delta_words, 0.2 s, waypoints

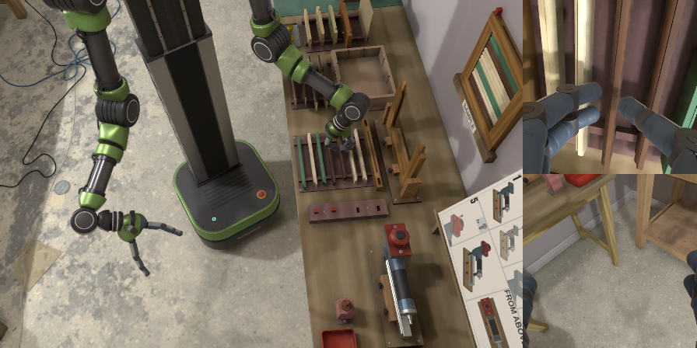R -382 1209 428, 68 56 -48, -61 6 -79, 126, tips 0 -75 146, 12 74 147, -12 74 147. L 202 1340 858, 19 98 1, -98 19 -6, 15, tips 0 16 145, 12 -16 147, -12 -16 147. Base. Camera 1395, -6 87 49, 100 7 0

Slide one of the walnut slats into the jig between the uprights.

L close 5t500496499i500503499m500504499 B500500500
